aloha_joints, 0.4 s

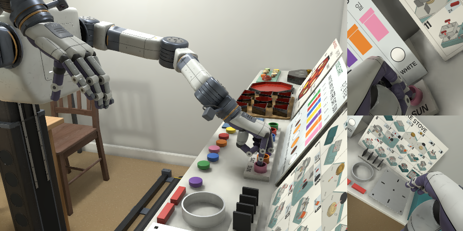R joints 85 80 -59 126 -101 86 -136, 461 -332 301, 0 0 -100, 100 0 0, 96, tips 15 -12 123, 21 106 124, 4 106 125, -13 107 122, -28 104 102. L joints 77 9 -95 60 37 -55 72, 741 8 45, 17 0 -99, -99 0 -17, 0, tips 21 -44 80, 17 -48 125, 6 -44 74, -10 -40 66, -22 -39 59. Torso joints 688. Base. Camera 848 -796 459, -38 87 -33, 92 38 -5
[1.347, 0.155, -1.661, 1.049, 0.648, -0.954, 1.258, 0.00, 0.021, -0.044, 0.080, 0.017, -0.048, 0.125, 0.006, -0.044, 0.074, -0.010, -0.040, 0.066, -0.022, -0.039, 0.059, 1.491, 1.396, -1.026, 2.196, -1.766, 1.499, -2.369, 1.00, 0.015, -0.012, 0.123, 0.021, 0.106, 0.124, 0.004, 0.106, 0.125, -0.013, 0.107, 0.122, -0.028, 0.104, 0.102, 0.688, 0.000, 0.000, 0.000]

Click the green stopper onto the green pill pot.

[1.401, 0.093, -1.619, 0.886, 0.921, -0.995, 1.013, 0.00, 0.021, -0.044, 0.080, 0.017, -0.048, 0.125, 0.006, -0.043, 0.075, -0.010, -0.040, 0.066, -0.022, -0.038, 0.060, 1.490, 1.397, -1.027, 2.199, -1.767, 1.498, -2.366, 1.00, 0.015, -0.012, 0.123, 0.021, 0.106, 0.124, 0.004, 0.106, 0.125, -0.013, 0.107, 0.122, -0.028, 0.104, 0.102, 0.688, 0.000, 0.000, 0.000]
